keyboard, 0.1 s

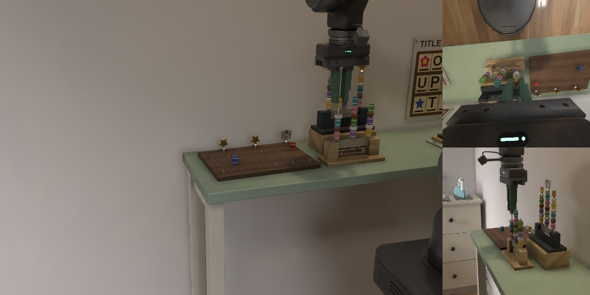R 268 263 1107, 0 100 0, -96 0 -27, 12. Camera 1262, 0 33 95, 100 1 0

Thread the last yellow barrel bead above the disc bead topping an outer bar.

> f5 z10
